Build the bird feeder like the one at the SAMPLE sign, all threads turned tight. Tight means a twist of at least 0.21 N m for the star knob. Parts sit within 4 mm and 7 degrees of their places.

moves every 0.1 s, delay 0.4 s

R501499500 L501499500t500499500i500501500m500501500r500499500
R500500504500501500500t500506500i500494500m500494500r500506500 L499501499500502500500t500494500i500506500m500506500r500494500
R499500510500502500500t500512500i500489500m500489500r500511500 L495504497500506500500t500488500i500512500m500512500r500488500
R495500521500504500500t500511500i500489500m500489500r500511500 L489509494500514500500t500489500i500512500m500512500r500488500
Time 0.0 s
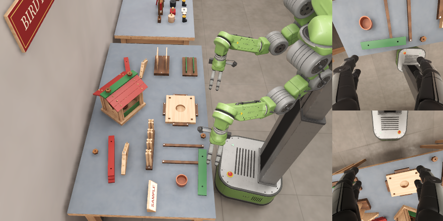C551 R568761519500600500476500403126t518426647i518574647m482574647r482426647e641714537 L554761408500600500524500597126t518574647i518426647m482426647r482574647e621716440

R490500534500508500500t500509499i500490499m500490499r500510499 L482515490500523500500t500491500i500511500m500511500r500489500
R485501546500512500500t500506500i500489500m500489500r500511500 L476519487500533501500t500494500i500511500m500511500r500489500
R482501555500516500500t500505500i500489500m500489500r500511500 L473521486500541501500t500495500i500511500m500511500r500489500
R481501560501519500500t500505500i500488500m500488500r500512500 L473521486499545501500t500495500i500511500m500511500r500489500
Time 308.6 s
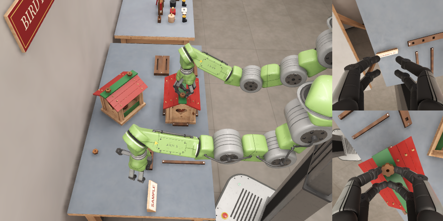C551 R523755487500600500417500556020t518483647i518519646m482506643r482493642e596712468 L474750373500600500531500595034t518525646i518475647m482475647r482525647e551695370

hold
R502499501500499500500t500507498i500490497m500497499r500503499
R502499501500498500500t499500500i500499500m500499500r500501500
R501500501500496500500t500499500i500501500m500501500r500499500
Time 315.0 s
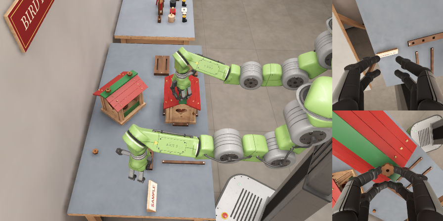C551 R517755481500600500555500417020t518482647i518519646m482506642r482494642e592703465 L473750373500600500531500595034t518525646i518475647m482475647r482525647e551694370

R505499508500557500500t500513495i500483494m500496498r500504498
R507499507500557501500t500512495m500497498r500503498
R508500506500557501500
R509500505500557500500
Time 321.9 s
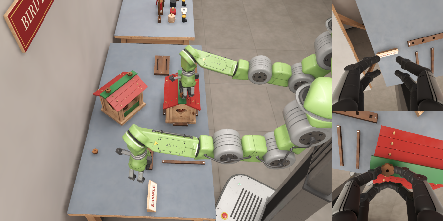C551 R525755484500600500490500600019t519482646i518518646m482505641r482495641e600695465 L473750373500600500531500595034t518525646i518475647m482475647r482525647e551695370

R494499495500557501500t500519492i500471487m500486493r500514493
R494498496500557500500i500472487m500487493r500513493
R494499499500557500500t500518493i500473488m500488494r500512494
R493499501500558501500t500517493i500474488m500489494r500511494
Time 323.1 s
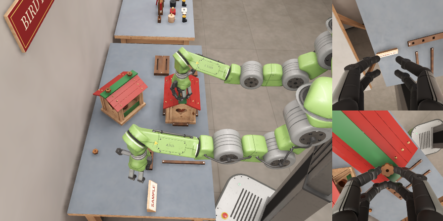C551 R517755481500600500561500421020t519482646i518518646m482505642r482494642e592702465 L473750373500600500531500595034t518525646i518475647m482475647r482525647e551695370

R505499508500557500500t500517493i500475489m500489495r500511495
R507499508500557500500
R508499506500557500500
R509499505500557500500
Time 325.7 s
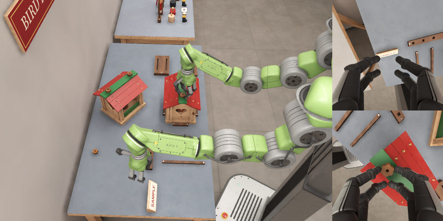C551 R523755487500600500418500557029t519478647i518523647m482509643r482490643e595712467 L473750373500600500531500595034t518525646i518475647m482475647r482525647e551695370

R495498495500443501500r500498500
R496499493500442500500
R497499493500442500500r500499500
R499499492500442500500
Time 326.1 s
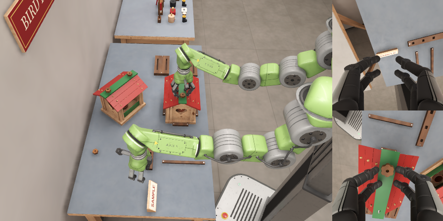C551 R519755488501600500404500472034t519475646i518525647m482522646r482478646e592708468 L473750373500600500531500595034t518525646i518475647m482475647r482525647e551695370

R501499491500442500500
R502499492500442500500
R504499493500445500500
R504499495500464500500e502494498
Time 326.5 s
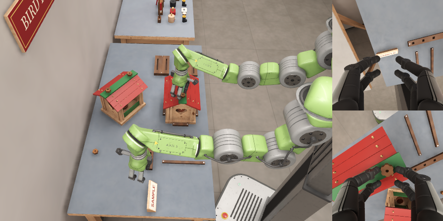C551 R516755485500600500460500408032t519476646i518524646m482524647r482476646e591705467 L473750373500600500531500595034t518525646i518475647m482475647r482525647e551695370

R503499498500486500500e501495499
hold
hold
Rt500501500i500498500m500498500r500501500
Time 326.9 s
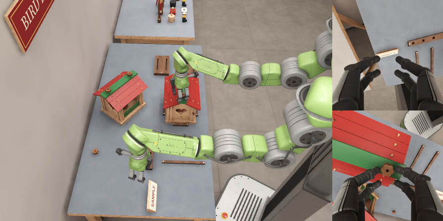C551 R516755482500600500543500410032t519476646i518524646m482524647r482476646e592703465 L473750373500600500531500595034t518525646i518475647m482475647r482525647e551695370

Rt500504500i500495500m500495500r500504500
hold
Rt500504500i500495500m500495500r500504500
Rt500504500i500495500m500495500r500504500
Rt500499500i500499500m500495500r500504500
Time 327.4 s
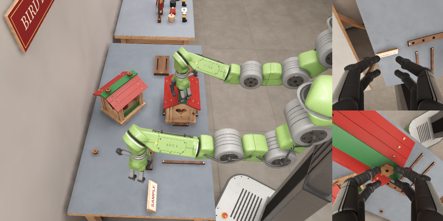C551 R517755481500600501554500416031t519476646i518524646m482523647r482476646e592702465 L473750373500600500531500595034t518525646i518475647m482475647r482525647e551694370

Ri500501500m500495500r500504500
Rm500495500r500504500
Rm500495500r500504500
Rm500495500r500504500
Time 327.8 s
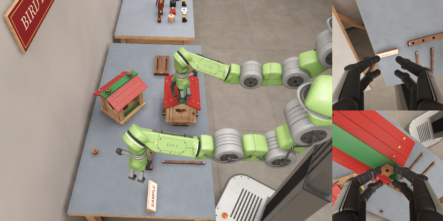C551 R517755481500600501554500416024t519480647i518520647m482518647r482481646e592702465 L473750373500600500531500595034t518525646i518475647m482475647r482525647e551694370

Rm500495500r500504500
Rm500495500r500504500
Rm500495500r500504500
Rr500504500
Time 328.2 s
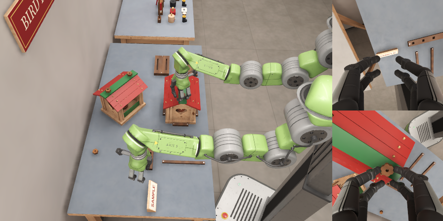C551 R517755481500600501554500416026t519478646i518521647m482512647r482486646e592702465 L473750373500600500531500595034t518525646i518475647m482475647r482525647e551694370

Rr500504500
Rr500505500
Rt500504499i500492498m500492497r500506497
Rt500514495i500478491m500478488r500519489
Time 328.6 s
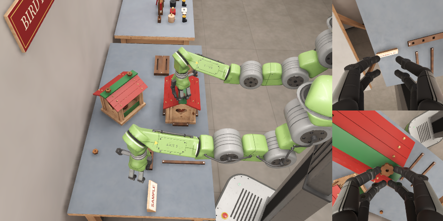C551 R517755481500600501554500416026t519478646i518521647m482506647r482490646e592702465 L473750373500600500531500595034t518525646i518475647m482475647r482525647e551694370

Rt500500501i500499500m500498500r500503500
Rt500508497i500487495m500486492r500515493
Rt500518492i500475488m500473483r500527484
Rt500526488i500465481m500464474r500536475
Rt500524489r500535476
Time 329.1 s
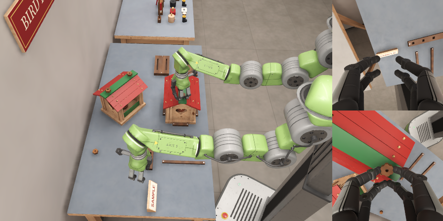C551 R517755481500600500554500416021t519480646i518517646m482504647r482493646e592702465 L473750373500600500531500595034t518525646i518475647m482475647r482525647e551694370

hold
hold
hold
hold
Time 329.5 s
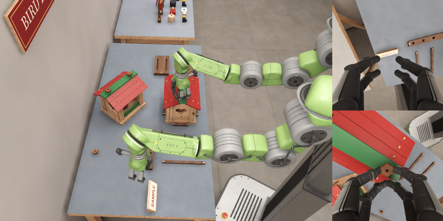C551 R517755481500600500554500416019t519482646i518517646m482504646r482494646e592702465 L473750373500600500531500595034t518525646i518475647m482475647r482525647e551694370

R502498500
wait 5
R502498501500507501500
R501498502500515501500
R500499505500528500500
R500499506500540500500
R501499507500545500500
R502498507500546500500
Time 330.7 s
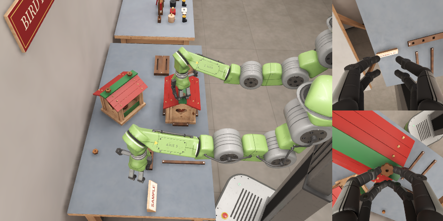C551 R517755481500600500548501412019t518482646i518517646m482504646r482494646e592703465 L473750373500600500531500595034t518525646i518475647m482475647r482525647e551694370

R503498507500546500500
R505499507500544500500
R505498506500538500500
R505498504500530500500
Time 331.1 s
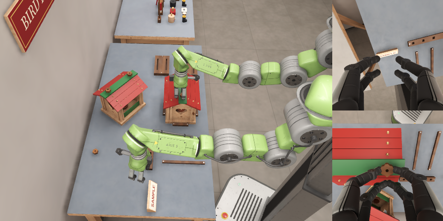C551 R516755484500600500491500400019t518482646i518517646m482504646r482494646e591703466 L473750373500600500531500595034t518525646i518475647m482475647r482525647e551694370

R505499503500527500500
R505499503500526500500
R505499502500526500500
R505499502500526500500
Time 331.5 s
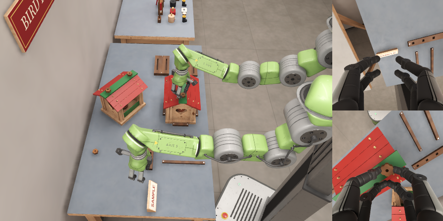C551 R517755486500600500435500424019t518482646i518517646m482504646r482494646e591705467 L473750373500600500531500595034t518525646i518475647m482475647r482525647e551694370

R506498502500526501500
R506498502500526501500
R506498501500527500500
R506498501500527500500
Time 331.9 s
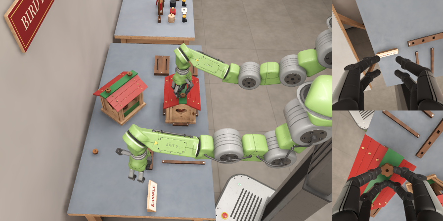C551 R518755487500600500411500455019t518482646i518517646m482504646r482494646e592706468 L473750373500600500531500595034t518525646i518475647m482475647r482525647e551694370

R506499500500526500500
R506499500500526500500
R506499500500527500500
R506499499499525500500
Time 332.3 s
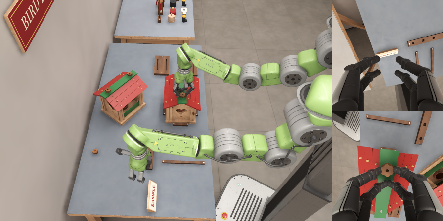C551 R520755488500600501400500493019t518482646i518517646m482504646r482494646e594708468 L473750373500600500531500595034t518525646i518475647m482475647r482525647e551694370

R505499499500516500500
hold
hold
R503498500499506500500
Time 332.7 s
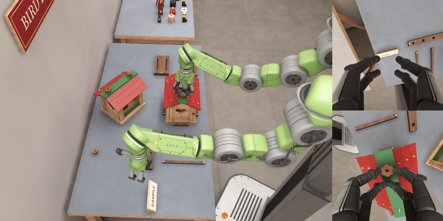C551 R522755488500600500405500532019t518481646i518517646m482504646r482494646e595710468 L473750373500600500531500595034t518525646i518475647m482475647r482525647e551694370

R503498500499512500500
R504499500500515501500
R504498499500514501500
R503498499500509500500i499466482
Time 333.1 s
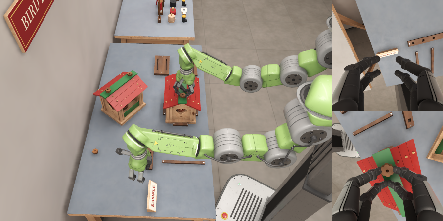C551 R522755487500600501409500541019t517482646i518517646m482504646r482494646e595711468 L473750373500600500531500595034t518525646i518475647m482475647r482525647e551694370

Ri499466482
Rt502524488i498466482
Ri498466482
Rt501518492i499473488m500472483r500527484
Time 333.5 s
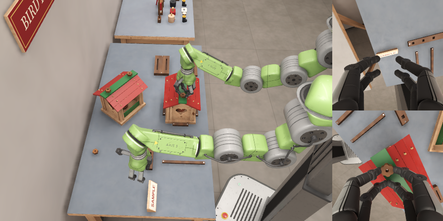C551 R523755487500600500418500557020t517481646i518517646m482504646r482494646e596712468 L473750373500600500531500595034t518525646i518475647m482475647r482525647e551694370

Rt500506498i499490497m500490496r500510496
Rt500499500i500501500m500501500r500499500
Rt500499500r500499500
Rt500498499i500501499m500501499r500499499
Rt500498499i500501499m500502499r500499499
Rt501495500i500504500m500506500r500494500
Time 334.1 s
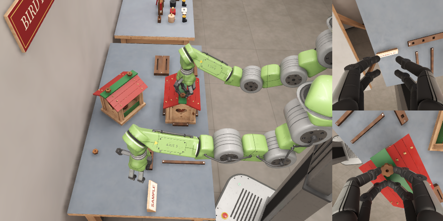C551 R523755487500600500418500557020t517481646i518518646m482504647r482494646e596712467 L473750373500600500531500595034t518525646i518475647m482475647r482525647e551694370

Rt501492501i500507500m500513500r500486500
Rt501495501m500516500r500486500
Rt501499501i500502500r500490500
Rt501502500i500498500
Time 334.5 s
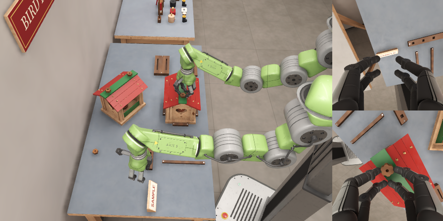C551 R523755487500600500419500558027t517478645i518521646m482507646r482491646e596712467 L473750373500600500531500595034t518525646i518475647m482475647r482525647e551694370

Rt500503500
Rt500503500
Rr500499500
hold
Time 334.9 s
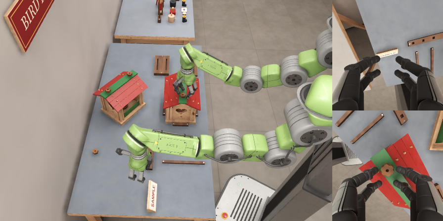C551 R523755487500600500419500558038t518472646i518526646m482522647r482478646e596712468 L473750373500600500531500595034t518525646i518475647m482475647r482525647e551694370

hold
R502494500 L505503500
R503488501 L510510500
R508483506500501500500 L518521500
R516481512500502500500 L525531500
R528486522500504500500 L527536501
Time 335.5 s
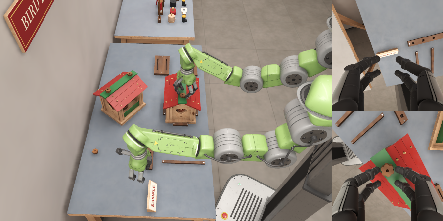C551 R523755487500600500419500558032t518476646i518524646m482524647r482476646e596712467 L473750373500600500531500595034t518525646i518475647m482475647r482525647e551694370

R538494531500506500500 L527534501
R545502538500508500500 L520525501
R549507542500509499500 L512515501
R551510543500510499500 L506506500
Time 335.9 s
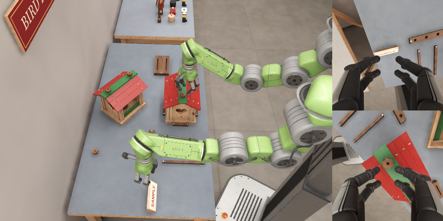C551 R526749490500600500420500559032t518476646i518524646m482524647r482476646e597710469 L480759373500600500531500595034t518525646i518475647m482475647r482525647e558700370

R550512543500511499500 Le500505500
R551513543500512499500
R551512543500512499500
R551511543500511499500 L501499500
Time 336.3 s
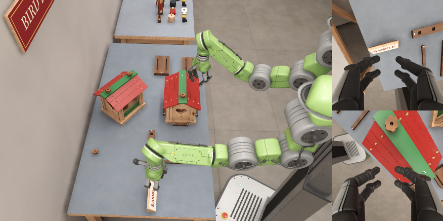C551 R544748505499600500427499568032t518476646i518524646m482524647r482476646e609714473 L488770373500600500531500595034t518525646i518475647m482475647r482525647e566707369

R551512543501511499500
R550512542501510500500
R549511541500509500500
R544510537500508499500
